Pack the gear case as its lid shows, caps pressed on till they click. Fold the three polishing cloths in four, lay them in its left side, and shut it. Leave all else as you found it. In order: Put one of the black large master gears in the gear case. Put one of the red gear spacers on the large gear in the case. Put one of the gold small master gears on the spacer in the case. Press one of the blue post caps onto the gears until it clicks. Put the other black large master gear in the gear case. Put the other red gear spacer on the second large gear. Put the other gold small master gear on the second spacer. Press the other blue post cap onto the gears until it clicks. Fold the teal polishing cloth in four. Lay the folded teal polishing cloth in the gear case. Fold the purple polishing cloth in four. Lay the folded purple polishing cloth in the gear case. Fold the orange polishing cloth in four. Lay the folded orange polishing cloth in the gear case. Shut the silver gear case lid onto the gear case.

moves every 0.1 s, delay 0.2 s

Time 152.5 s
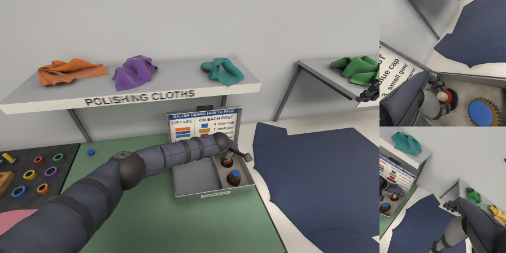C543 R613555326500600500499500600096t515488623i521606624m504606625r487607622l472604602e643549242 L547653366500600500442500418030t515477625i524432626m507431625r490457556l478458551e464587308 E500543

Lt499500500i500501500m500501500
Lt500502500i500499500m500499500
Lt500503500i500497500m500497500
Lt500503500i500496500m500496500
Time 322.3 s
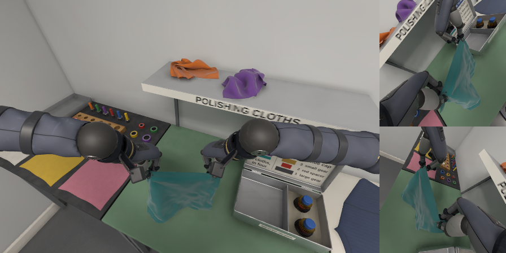C543 R522608320510599490433514573000t517543624i526550626m506546625r490543556l478541551e614564298 L474608319489599492435486425000t516455624i526450626m505452625r490457556l478458551e389528288 E500543

R498519514501503501500 L499519514504500503500
R497517516501503501500 L498517516503500500500
R497516518502503502500 L497516518502499499500
R498515520502504502500e497506501 L497515520502499499500
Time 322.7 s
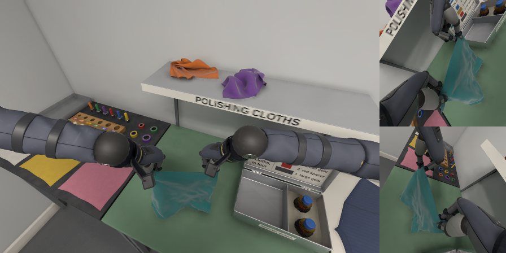C543 R521617325509599490436513576000t517543624i526550626m506546625r490543556l478541551e613569298 L473617324481598498436487424000t516455624i526450626m505452625r490457556l478458551e394532294 E500543

R499515521502504502500e497505501 L497515521503499498500
R499515520502504502500 L498515520503499498500e497520502
R499517518503504502500 L498516518502498498500e497521502
R498517517503504502500 L497517517503498498500
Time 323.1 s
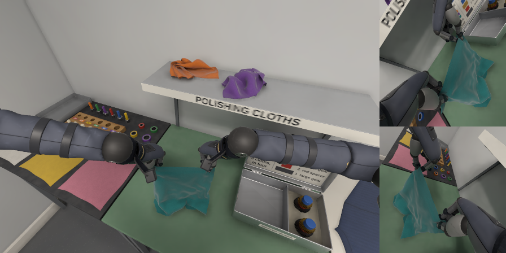C543 R520625335505600492441509580000t517543624i526550626m506546625r490543556l478541551e611572299 L472625334484599502437491423000t516455624i526450626m505452625r490457556l478458551e394537296 E500543

R499517516503503502500 L498517517503499498500
R499517516504503502500 L499517517503499498500
R500518517504504502500 L499517517503499498500
R500518517503504502500 L499517516503499497500
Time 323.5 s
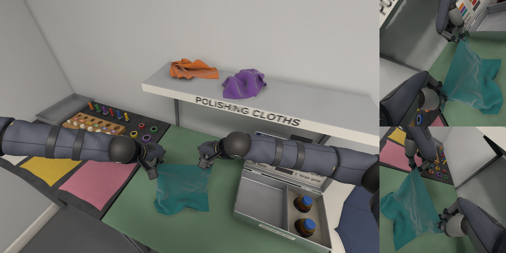C543 R519631342503600496444505583000t517543624i526550626m506546625r490543556l478541551e609576299 L471631341486599504439495421000t516455624i526450626m505452625r490457556l478458551e394545297 E500543

R500517517502503502500 L499518517503498498500
R499517516502502501500 L499518517502498499500
R500517517502502501500 L499517517502499499500
R500518517502502501500 L500517517502499499500
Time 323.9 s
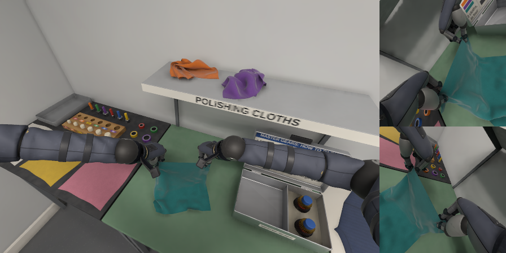C543 R519639349500600499448500586000t517543624i526550626m506546625r490543556l478541551e606581299 L471639349489599508440500420000t516455624i526450626m505452625r490457556l478458551e396552299 E500543

R500517517502502501500 L500517517501498499500e509511506
R500516517502502501500 L499517517501498499500e508510505
R500517517502502501500 L500517517502499499500e509512505
R500517517502502500500 L500517517502499498500
